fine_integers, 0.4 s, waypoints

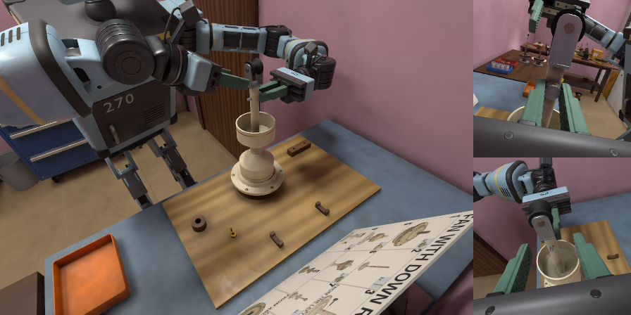R 498 81 373, 13 87 -47, 99 -15 0, 53. L 501 160 306, -16 -99 4, -99 16 0, 19. Base. Camera 854 -229 575, -58 48 -66, 69 72 -7
49826,8091,37285,-16937,-14526,-10196,5324,50051,16038,30587,10642,-12529,11013,1853,0,0,0

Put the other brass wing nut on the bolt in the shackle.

53253,983,24113,-19118,-15644,-8004,4724,50070,16018,30620,10627,-12520,11018,0,-1,-10,-1
